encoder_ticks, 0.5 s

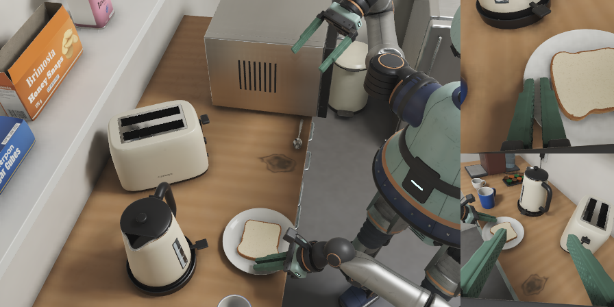R joints 94 131 -19 141 -48 75 20, 230 -323 396, 86 8 -50, 13 -99 6, 80. L joints 60 17 -77 91 -142 46 30, 535 -97 39, 52 -59 -62, -75 -66 0, 7. Torso joints 382. Camera 825 357 1084, -31 -58 -75, -85 53 -6
3122,3540,1826,3657,1499,2900,2270,80,2735,2241,1172,3085,434,2574,2391,7,382

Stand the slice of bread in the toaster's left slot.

3123,3540,1825,3657,1499,2900,2270,80,2687,2206,1167,3127,335,2620,2458,9,382
